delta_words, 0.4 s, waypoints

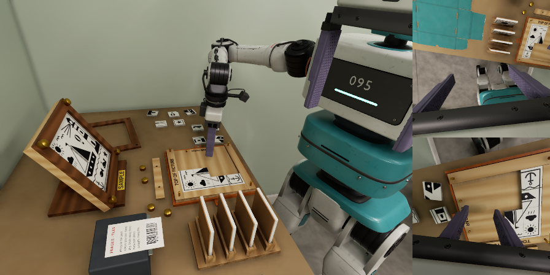R 36 469 686, -4 100 4, -10 4 -99, 59. L 220 154 314, 0 100 0, -52 0 86, 128. Base. Camera 1391, 2 53 85, 100 -5 0

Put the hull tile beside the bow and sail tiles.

R left 36 away 150 tipaway 7 cw 21 tipleft 7 L right 0 tipaway 0 B500500500
